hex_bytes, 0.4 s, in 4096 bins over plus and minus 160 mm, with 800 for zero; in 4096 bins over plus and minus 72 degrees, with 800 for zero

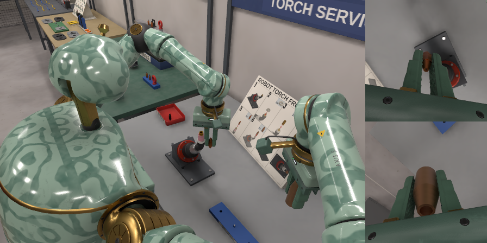R 229 467 366, 0 100 1, -5 -1 100, 29. L 76 556 658, -1 100 0, -98 -1 17, 12. Base. Camera 1626, -2 58 81, 100 3 0

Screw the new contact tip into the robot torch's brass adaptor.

800800800800800800D4C59695164C80A7FE64BFFF800800800
